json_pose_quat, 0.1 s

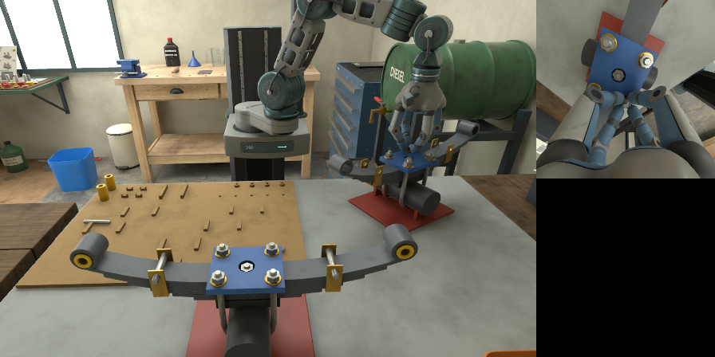R 435 412 167, 0 0 -100, -100 -9 0, 15, tips 0 -17 158, 19 0 157, 0 17 158, -17 0 157. Base. Camera 1216 36 487, -89 1 -46, 2 100 -2
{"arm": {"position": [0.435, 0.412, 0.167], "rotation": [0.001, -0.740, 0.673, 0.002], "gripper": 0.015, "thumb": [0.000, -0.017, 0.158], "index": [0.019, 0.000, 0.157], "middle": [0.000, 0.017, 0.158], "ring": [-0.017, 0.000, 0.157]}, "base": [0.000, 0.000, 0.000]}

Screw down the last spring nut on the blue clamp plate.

{"arm": {"position": [0.434, 0.412, 0.165], "rotation": [0.001, -0.558, 0.830, 0.002], "gripper": 0.000, "thumb": [0.000, -0.010, 0.154], "index": [0.006, 0.000, 0.152], "middle": [0.000, 0.006, 0.152], "ring": [-0.007, 0.000, 0.152]}}
